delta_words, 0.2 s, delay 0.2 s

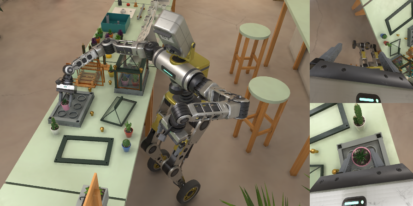R -498 1213 1357, -10 81 -58, -98 1 18, 50. L 88 933 829, -16 97 20, -59 -26 77, 110. Base. Camera 1315, 2 66 75, 100 -4 0

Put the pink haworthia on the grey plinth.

R left 36 down 18 near 13 cw 12 tipleft 1 close 10 L right 0 B500500500
